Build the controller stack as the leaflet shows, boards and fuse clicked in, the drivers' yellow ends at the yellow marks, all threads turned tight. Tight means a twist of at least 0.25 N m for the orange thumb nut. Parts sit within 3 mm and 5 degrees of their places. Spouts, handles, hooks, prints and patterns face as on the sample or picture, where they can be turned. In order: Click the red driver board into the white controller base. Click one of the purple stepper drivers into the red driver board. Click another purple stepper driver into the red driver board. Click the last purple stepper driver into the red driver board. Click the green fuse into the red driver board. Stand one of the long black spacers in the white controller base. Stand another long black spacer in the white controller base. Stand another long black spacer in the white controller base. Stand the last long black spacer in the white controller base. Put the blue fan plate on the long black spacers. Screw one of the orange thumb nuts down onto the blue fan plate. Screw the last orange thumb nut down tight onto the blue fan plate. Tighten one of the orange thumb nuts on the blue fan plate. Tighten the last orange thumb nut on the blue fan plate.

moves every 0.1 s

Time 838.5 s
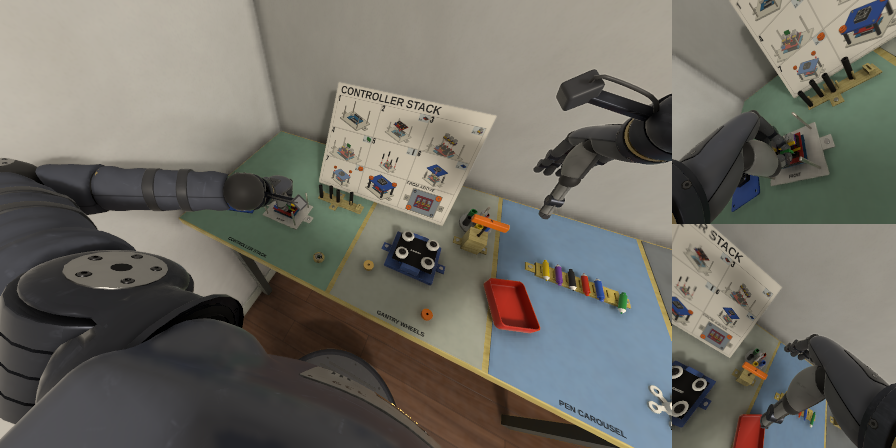C553 R591566319500600500545500589096t515488623i521606624m504606625r487607622l472604602e630554244 L466621355497599513478512403000t513458623i516444625m507455563r490457556l478458551e385557305 E527553

hold
hold
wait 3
L500499500
hold
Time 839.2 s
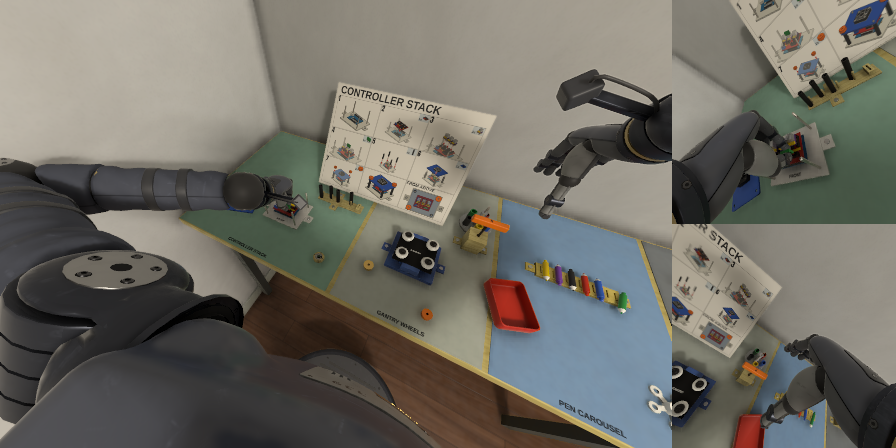C553 R591566319500600500545500589096t515488623i521606624m504606625r487607622l472604602e630554244 L466620355497599513478512403000t513458623i516445625m507455563r490457556l478458551e385557305 E527553

L500499499502500498500
L500499498504500497500
L499500498503500497500
L500500499
